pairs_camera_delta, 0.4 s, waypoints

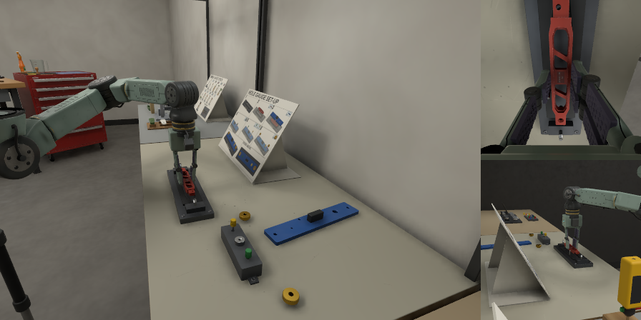R -164 49 798, -3 93 38, -94 11 -33, 25. Camera 1206, 2 -93 -37

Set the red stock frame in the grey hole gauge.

position x=-1 y=+17 z=+7 rotation rx=+0.0 ry=+0.1 rz=+0.0 grip=-25
